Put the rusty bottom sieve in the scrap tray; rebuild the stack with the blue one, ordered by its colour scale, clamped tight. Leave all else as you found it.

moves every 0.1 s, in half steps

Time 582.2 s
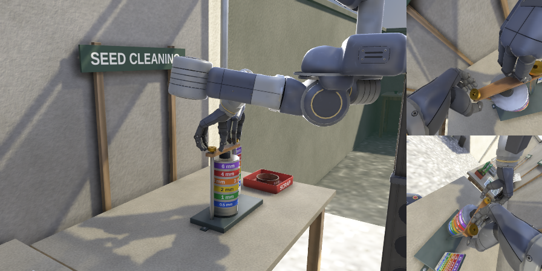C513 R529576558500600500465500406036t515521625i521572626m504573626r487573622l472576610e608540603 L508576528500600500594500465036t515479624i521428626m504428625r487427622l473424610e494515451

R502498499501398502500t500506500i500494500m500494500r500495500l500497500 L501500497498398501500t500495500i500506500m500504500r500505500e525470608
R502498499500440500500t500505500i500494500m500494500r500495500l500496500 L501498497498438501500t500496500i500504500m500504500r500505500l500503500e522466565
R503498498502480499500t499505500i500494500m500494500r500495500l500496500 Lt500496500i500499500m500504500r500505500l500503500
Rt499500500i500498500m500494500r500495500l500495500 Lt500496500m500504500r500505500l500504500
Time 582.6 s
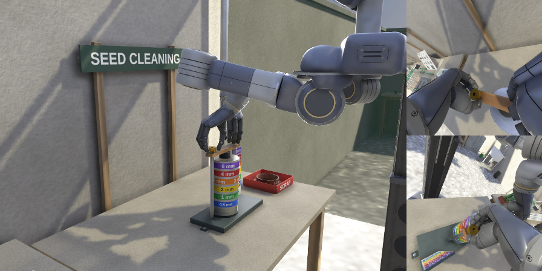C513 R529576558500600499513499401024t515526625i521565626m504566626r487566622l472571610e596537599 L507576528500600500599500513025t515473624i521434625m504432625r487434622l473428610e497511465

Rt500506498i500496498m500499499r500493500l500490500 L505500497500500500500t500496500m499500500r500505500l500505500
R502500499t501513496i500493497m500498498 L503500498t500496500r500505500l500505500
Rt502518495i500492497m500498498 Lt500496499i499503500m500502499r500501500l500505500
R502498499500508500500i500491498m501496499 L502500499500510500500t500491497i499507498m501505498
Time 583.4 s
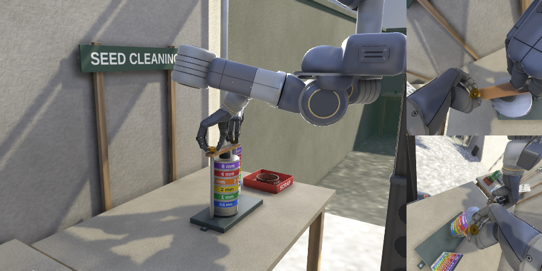C513 R530576558500600500463500407020t515529624i521564625m504566626r487559622l472561610e608539603 L508576528500600499593500464021t517469624i521434625m504433625r487438622l473436610e495509451

R497500499500598500500t501513496m500493497 L502498496502598499500t499488496i500506498m500506498r500501500
R498498501501594502500t502515495i499491497e554466512 L501498497502594499500t499486496i500507498e503518398
R498500501501586502500t501515496 L502498499502586499500e509506421
R498500501500578500500t501514496 L500498500502578499500i499508498m501507498l500501500
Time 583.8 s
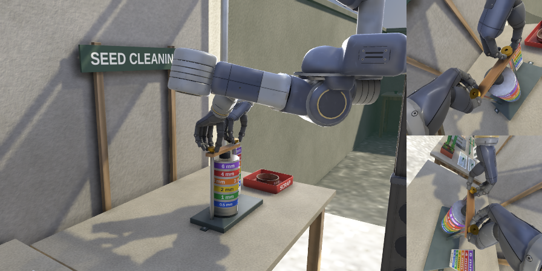C513 R529576557500600500412500452020t516530624i521564625m504566625r487559622l472561610e620533606 L508576527500600499548499412020t517469624i521435625m504433625r487439622l473436610e495511431

R499498503500574500500e498474501 L500498500502574499500t498486496e505524461
R499500503500574500500 L500498500503574501500t498487496i500506498m501506498
R501500504500576500500 L500498500501574502500t498485495i500507498e495548486
R501500504502580499500t500512497i500492498 L501498502500578500500
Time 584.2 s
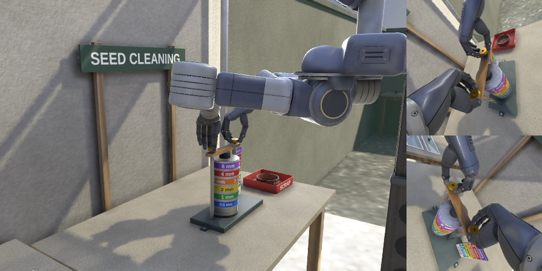C513 R529576557500600500400500505020t516530624i521564625m504566625r487559622l472561610e617527606 L508576527500600500495500400020t516469624i521435625m504433625r487439622l472437610e496518424

R501500504502584499500t500514496i500490497 L501498502500584500500m500506498e489562530
R503500505502588499500 L501498502500588500500
R503500505500594500500t500510497i499493498m500494498 L501498502500594500500e488544564
R503500505500600500500e396494457 L502498503500600500500
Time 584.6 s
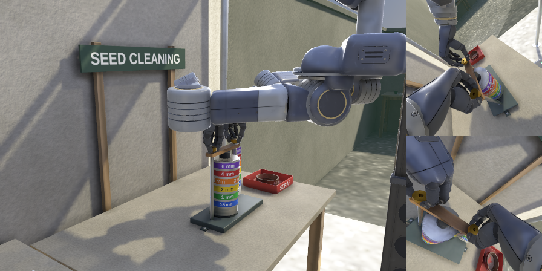C513 R528576557500600500423500564020t516530624i522564625m504566625r487559622l472561610e599524601 L508576526500600500436500423020t517469624i521435625m504434625r487439622l472437610e493530432

R505500504502600499500e403464450 L503498505500602500500
R507500503501600497500e416426441 L503498505500600500500
R508500504501600497500t500512497i499492498e432412435 L505498504498600501500
R509500503500584500500t500507499i499495499m500496499e450428440 L505498504498586501500t498491497i500504499m500504499
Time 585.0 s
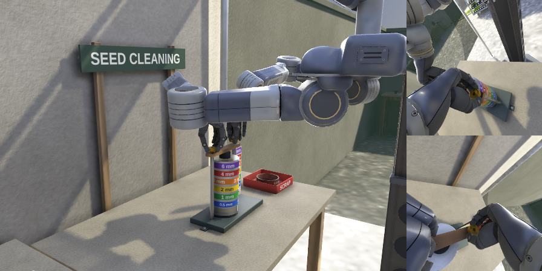C513 R528576558500600500478500598020t516529624i522564625m504566625r487559622l472561610e581511589 L507576526500600501403500478020t517469624i521435625m504434625r487439622l472437610e493531452

R508498502500544500500t500501500i500499500m500499500e476462468 L508498504497546499500t500499500i500501500m500501500
R509500499499494498500t500499500i500501500m500502500r500501500l500501500 L509498503498494501500t500501500i500499500m500499500r500499500l500499500
R509500499499440498500t500498500i500503500m500503500r500503500l500503500e536484524 L508498502498440501500t499502500i500498500m500497500r500497500l500497500
R506500498497404499500t499497500i500504500m500505500r500505500l500505500e568478543 L507498500498404501500t498503500i500496500m500495500r500495500l500495500
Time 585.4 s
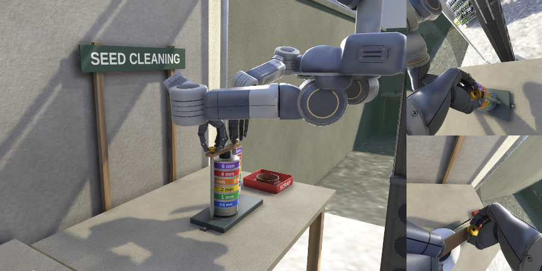C513 R528576558500600501488499599025t518526625i522566626m504567625r487560622l472562610e581505587 L507576527500600500401500487025t518473624i522433625m504433625r487438622l472436610e493531452

R506500498499388498500t498495500i500507500m500506500r500509500l500509500 L507498500500392500500t499506500i500493500m500493500r500491500l500491500e498504397
R505500497499386498500t497494500i500506500r500512500l500513500e602512561 L507498500500390500500t499506500i499494500m500496500r500490500l500490500
R505500497498388501500t498496500e610542563 L506498501500390500500t499506500i499497501
R505500497498394501500 L503500501500398500500t499502500i499499500e513450433
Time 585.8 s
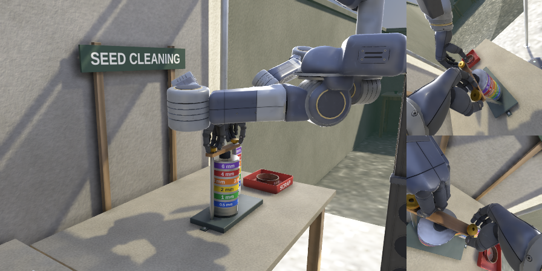C513 R529576558501600500420500559037t515521625i522572626m504573625r487572622l472575610e602507599 L508576527499600499442499419038t516480624i521427625m504427625r487427622l472425610e493529431

R504498499498410501500e592558539 L503498501502412499500e513430455
R503498498498422501500 L503498501502424499500
R502498499499428503500 L503500501502430499500e511436495
R502498499499430503500 L503500501500432500500e503468505
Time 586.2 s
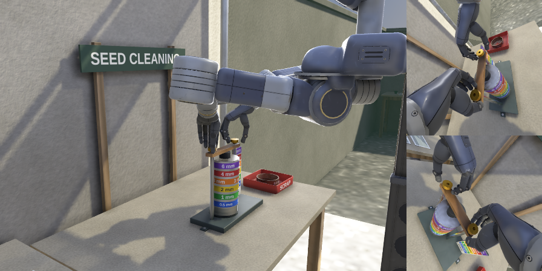C513 R529576558501600500400501502037t515520625i521573626m504573625r487574622l472576610e617516605 L508576527500600500498500400038t516480624i521427625m504427625r487426622l472424610e496514425

R502496499498430501500 L502500499500430500500e495508513
R502498499498430501500 L503500501500430500500e488534528
R500498500499426503500e496578505 L499498503500426500500e484536545
R503498501501420502500e477608499 L498496501500420500500
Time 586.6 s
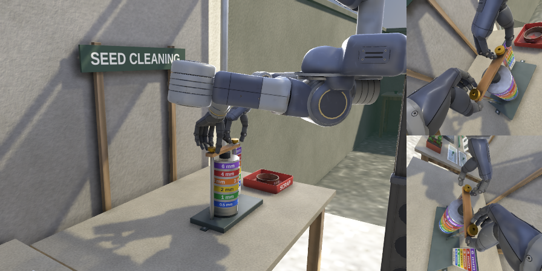C513 R529576558500600500413500452037t515520625i521573626m504573625r487574622l472576610e621526606 L508576527500600499548499412038t516480624i521427625m504427625r487426622l472424610e494518430

R504500499500414500500e454594490 L498498501500414500500
R504502499502404499500 L500500500500402500500
R503500501503394501500t500507500i500494500m500495500r500495500l500497500 L500500500498392501500t499494500i500504500m500505500r500505500l500503500
R502500499501388502500e404498473 L499500498498388501500e515496628
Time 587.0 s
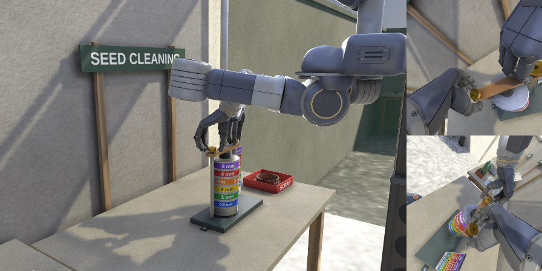C513 R529576558500600500465500406035t515521625i521572626m504572625r487573622l472576610e608540603 L508576528501600500594500465036t515479624i521427625m504428625r487427622l472425610e493516451

R502498499500398500500t500506500i500493500m500495500r500495500l500497500 L501500497498398501500t500494500m500505500r500505500e525464604
R502498499500438500500t500505500i500493500m500494500r500495500l500496500 L501498497498438501500t500495500i500504500m500505500r500505500l500504500
Rt500500499i500493500m500495500r500495500l500496500 L503496498t500496500m500505500r500505500l500504500
Ri499498500m500494500r500495500l500495500 Lt500496500i500504501m500501500r500505500l500505500
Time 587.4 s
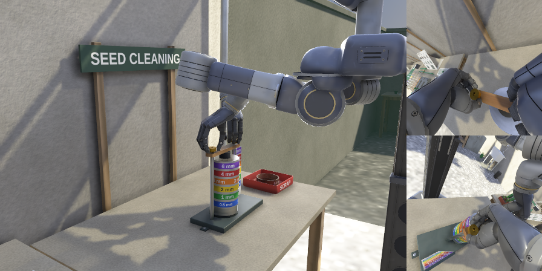C513 R529576558500600499513499401024t516526625i522565626m504566626r487566622l472571610e595538599 L508576528500600500599500513025t515472625i521432625m504433626r487434622l472430610e497512465

R502498499t500506498i499496498m500499499r500493500l501490500 Lt500495500i500499500r500506500l500505500
R500498500503510501500t501514497i499494498m501499499 L503500498500510500500t500496499i500502499m501504498r500503500l500506499e499490491
R502500499503546501500t501518496i500491497m501498498 L502500499500546500500t500491497i500505498m501507498e493488461
R502498499500582500500m500496498 L502500499500580500500t500490497i500507499
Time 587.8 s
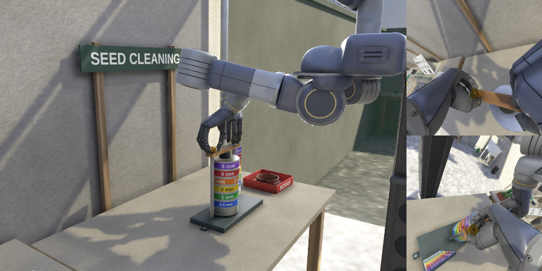C513 R529576558500600500498500400021t516529624i521564626m504566626r487559622l473561610e599538601 L508576528500600500600500498022t516470624i521433625m504433626r487439622l472436609e496510461

R501498497500596500500t500511497e582508524 L502498496500596500500t500490497i500505499e487500402
R499498496500598500500t501511497m500494498 L502498496500600500500e493504394
R499498498501598502500t502513496i499490497 L502500496500598500500t500488497i500505499m500506498e498508390
R499498498499594503500t502515496i499489497m501493498 L503498498502594499500t499486495i500506498
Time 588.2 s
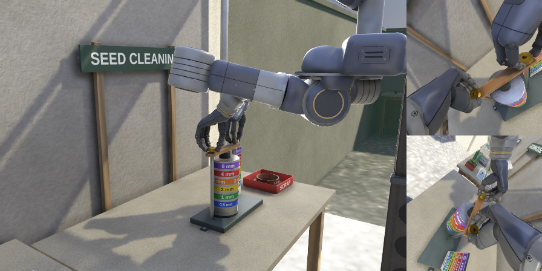C513 R530576558500600501433501426020t515529624i522564626m504566625r487559622l473561610e616537605 L508576528500600499574500432021t517470624i521434625m504434626r487439622l472437609e494511439

R500498500498586501500 L502498499502586499500t499485495m500507497e509508421
R498498501500578500500 L502498499502578499500t499484495i499508498m501508497r500502500l500502500
R500500500500576500500e493470500 L500498500502574499500
R501500502500576500500 L500498500502574499500t499486496i499506499
